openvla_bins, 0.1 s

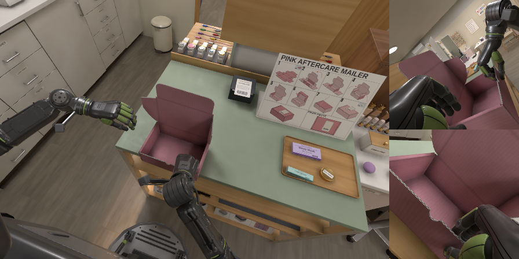R -47 155 707, -3 46 89, 15 -88 45, 0, tips 17 40 124, 25 53 125, 5 50 125, -13 47 122, -28 49 109. L -246 -9 701, 53 51 68, -84 22 49, 21, tips 15 -29 125, 21 -65 126, 4 -65 125, -13 -65 122, -28 -67 109. Base. Camera 1580, 5 -55 -83

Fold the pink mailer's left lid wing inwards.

128 129 127 128 128 128 0 128 128 128 128 128 128 128 128 128 128 128 128 128 128 128 128 129 127 128 128 128 54 128 128 128 128 128 128 128 128 128 128 128 128 128 128 128 131 129 128
